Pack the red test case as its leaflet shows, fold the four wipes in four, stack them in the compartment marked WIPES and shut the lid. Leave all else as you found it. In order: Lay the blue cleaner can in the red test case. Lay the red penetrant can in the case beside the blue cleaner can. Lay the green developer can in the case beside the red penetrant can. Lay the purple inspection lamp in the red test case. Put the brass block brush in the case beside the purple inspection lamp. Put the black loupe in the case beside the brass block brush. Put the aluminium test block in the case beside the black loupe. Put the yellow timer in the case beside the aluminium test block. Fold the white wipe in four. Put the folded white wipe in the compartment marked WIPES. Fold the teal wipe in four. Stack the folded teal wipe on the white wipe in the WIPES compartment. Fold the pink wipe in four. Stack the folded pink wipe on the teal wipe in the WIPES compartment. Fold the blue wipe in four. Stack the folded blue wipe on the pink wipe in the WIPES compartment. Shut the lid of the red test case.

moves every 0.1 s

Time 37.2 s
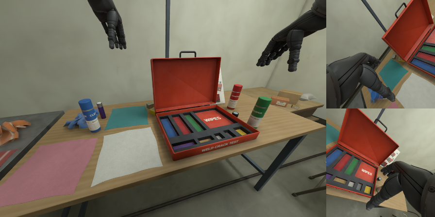C529 R578510331500600500500500600080t513490603i518589604m503590605r489590602l476588586e601502246 L464498349500600500500500400081t513510603i518411604m503410605r489410602l476412586e438491265 E500529

R499499499 L499500499
E510502
E534507
E568513
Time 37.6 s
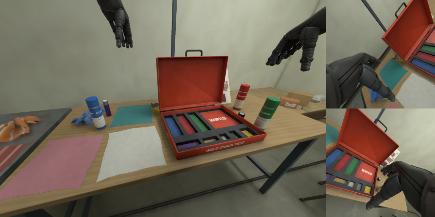C530 R586510325500600500508500600080t513490603i518589604m503590605r489590602l476588586e602502238 L473498351500600500492500400081t513510603i518411604m503410605r489410602l476412586e441491269 E505530

L499499498 E599520
E618523
E620524
E604521
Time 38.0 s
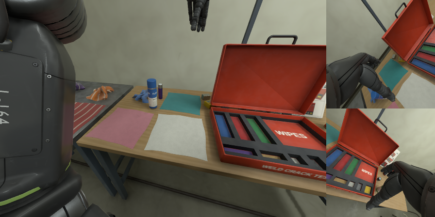C535 R622508275500600500553500585080t513490603i518589604m503590605r489590602l476588586e596500190 L533496350500600500447500415081t513510603i518411604m503410605r489410602l476412586e468489292 E532535

E572514
hold
hold
hold
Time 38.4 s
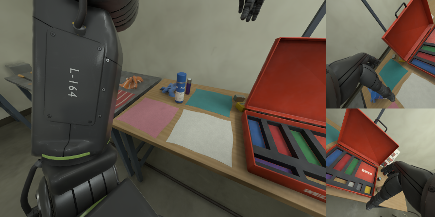C537 R628507252500600500568500574080t513490603i518589604m503590605r489590602l476588586e587499173 L556495342500600500432500426081t513510603i518411604m503410605r489410602l476412586e480488297 E543537

hold
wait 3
E493500
E473500
E444500
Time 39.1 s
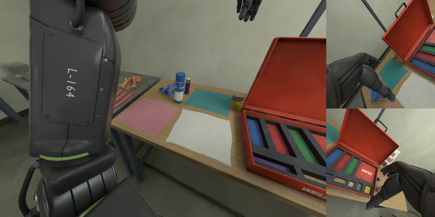C537 R628507255500600500566500575080t513490603i518589604m503590605r489590602l476588586e589499176 L552495343500600500434500425081t513510603i518411604m503410605r489410602l476412586e478488296 E541537

E411500
E382500
E360500
E346500
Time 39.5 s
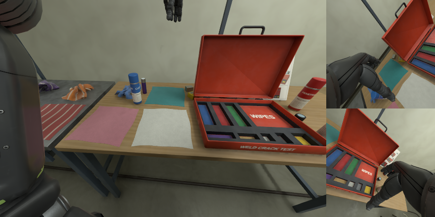C537 R603507308500600500527500596080t513490603i518589604m503590605r489590602l476588586e602499219 L497495355500600500473500404081t513510603i518411604m503410605r489410602l476412586e451488281 E516537

E341500
E346500
E360500
E383500
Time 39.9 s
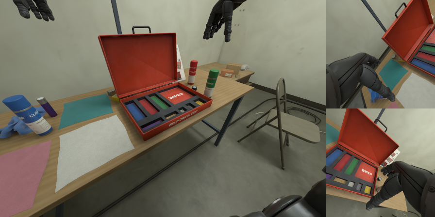C538 R532507355500600500462500593080t513490603i518589604m503590605r489590602l476588586e585499284 L419495327500600500538500407081t513510603i518411604m503410605r489410602l476412586e428488239 E478537

E413500
E447500
hold
hold
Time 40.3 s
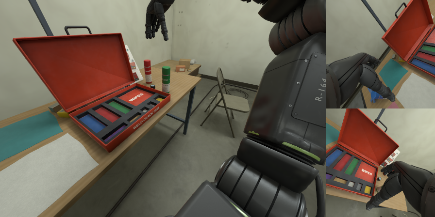C537 R494507358500600500437500578080t513490603i518589604m503590605r489590602l476588586e565499307 L394495299500600500563500422081t513510603i518411604m503410605r489410602l476412586e427488218 E461537

hold
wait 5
R500500498
Re502498502 L500500499e499495497
Le498492495
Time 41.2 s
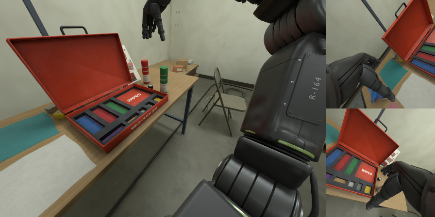C538 R491507358500600500435500576080t513490603i518589604m503590605r489590602l476588586e564499308 L392495297500600500565500424081t513510603i518411604m503410605r489410602l476412586e428488217 E460537

Re505495504 Le498489493
Re505495504 Le498488493
Re506494505 Le498486492
R500500499e506492505 Le497484492
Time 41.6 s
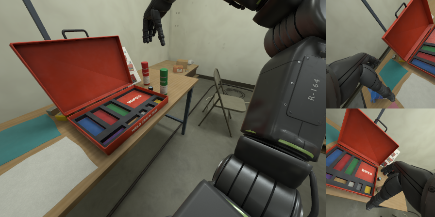C537 R491511358500600500435500576080t513490603i518589604m503590605r489590602l476588586e566501309 L392498297500600500565500424081t513510603i518411604m503410605r489410602l476412586e427487214 E460537

Re507491505 L500500498e497482491
Re508490505 Le497480490
Re508489506 L500500498e497479490
Re508488506 Le497477491
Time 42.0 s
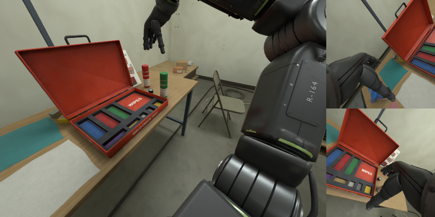C538 R491516358500600500435500576080t513490603i518589604m503590605r489590602l476588586e568503311 L392504297500600500565500424081t513510603i518411604m503410605r489410602l476412586e426486211 E460537

Re508487506 Le497476492
Re509486506 Le497475492
Re508485506 Le496474492
Re508485506 L500500498e495474493
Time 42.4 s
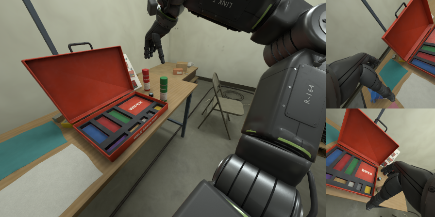C537 R491525358500600500436500576080t513490603i518589604m503590605r489590602l476588586e571508313 L392513297500600500565500424081t513510603i518411604m503410605r489410602l476412586e425487208 E460537

Re508484506 Le494475494
Re507484505 Le493475495
Re507484505 Le492476495
Re507484505 Le491477496
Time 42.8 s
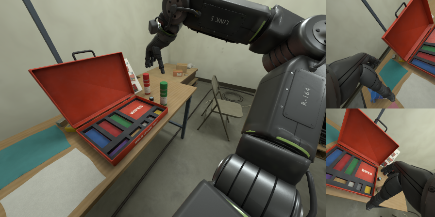C537 R491534358500600500435500576080t513490603i518589604m503590605r489590602l476588586e574511314 L392522297500600500565500424081t513510603i518411604m503410605r489410602l476412586e423487206 E460537

Re506484505 Le490477497
Re506484505 Le490477498
Re505483505 Le491477498
Re505484505 Le491477499
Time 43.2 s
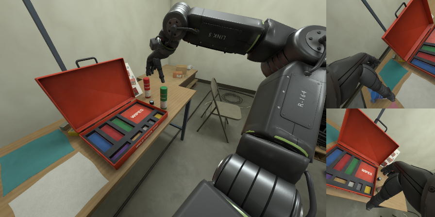C537 R491543358500600500435500576080t513490603i518589604m503590605r489590602l476588586e576515316 L392531297500600500565500424081t513510603i518411604m503410605r489410602l476412586e420489204 E460537

Re505485506 Le491477500
Re504487507 Le491477500
Re504488508 Le490478501
Re504488508 Le490479502
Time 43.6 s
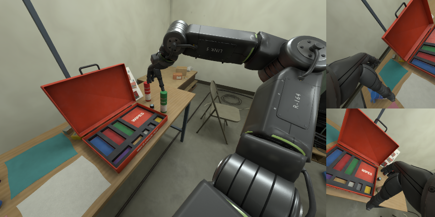C537 R491552358500600500435500576080t513490603i518589604m503590605r489590602l476588586e578520318 L392540297500600500564500424081t513510603i518411604m503410605r489410602l476412586e418490204 E460537

Re503488507 Le490479502
Re503487507 Le491479503
Re503487506 L500499498e491479504
Re502487506 Le491479504
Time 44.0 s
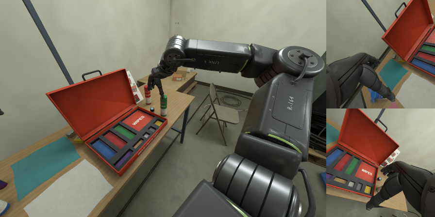C537 R491561358500600500435500576080t513490603i518589604m503590605r489590602l476588586e579525320 L392549297500600500564500424081t513510603i518411604m503410605r489410602l476412586e415492204 E460537

Re502486506 Le492479505
R500498498e501488505 Le492482505
Re501489504 Le493485504
Re501491503 Le494489504
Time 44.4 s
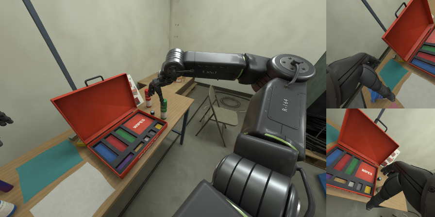C537 R491569358500600500435500576080t513490603i518589604m503590605r489590602l476588586e580529322 L392557297500600500564500424081t513510603i518411604m503410605r489410602l476412586e412494206 E460537

Re500492503 Le494491504
hold
Re500494502 L500498499e496494503
Le497495502
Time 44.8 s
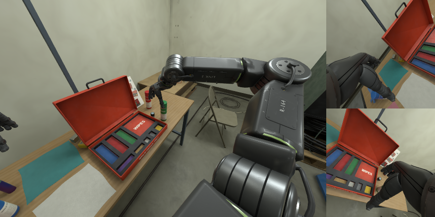C538 R491573358500600500435500576080t513490603i518589604m503590605r489590602l476588586e580531322 L392561297500600500564500424081t513510603i518411604m503410605r489410602l476412586e411495206 E460537

hold
L500499498
hold
hold
B500499500
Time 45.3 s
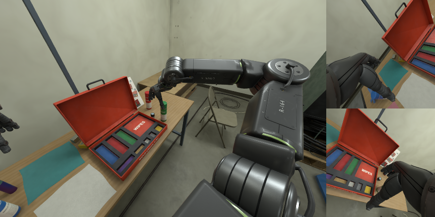C538 R491575358500600500435500576080t513490603i518589604m503590605r489590602l476588586e580531322 L392562297500600500564500423081t513510603i518411604m503410605r489410602l476412586e411495206 E460537

B502495502
R501498499 B504488504
B506481506
B508474508
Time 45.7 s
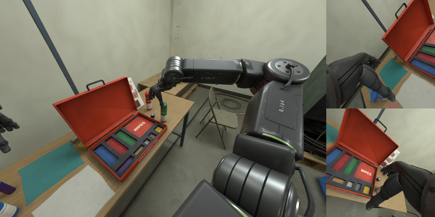C537 R491574358500600500435500576080t513490603i518589604m503590605r489590602l476588586e581531325 L392562297500600500564500424081t513510603i518411604m503410605r489410602l476412586e412495209 E460537

B511468510
B513462512
B515457513
B516452515
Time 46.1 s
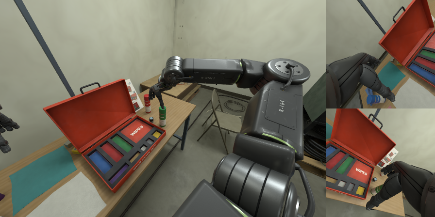C537 R491574358500600500435500576080t513490603i518589604m503590605r489590602l476588586e580531323 L392562297500600500564500424081t513510603i518411604m503410605r489410602l476412586e411495207 E460537

B518447516
B519443518
B521441519
R501500500 B521438520
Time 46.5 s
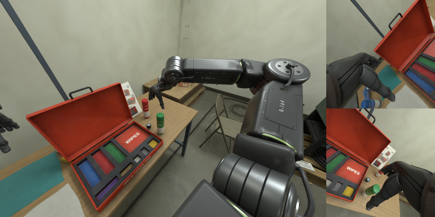C537 R491574358500600500435500576080t513490603i518589604m503590605r489590602l476588586e580531323 L392562297500600500564500424081t513510603i518411604m503410605r489410602l476412586e410495207 E460537

B522436520
B522435520
B523435520
B522435520
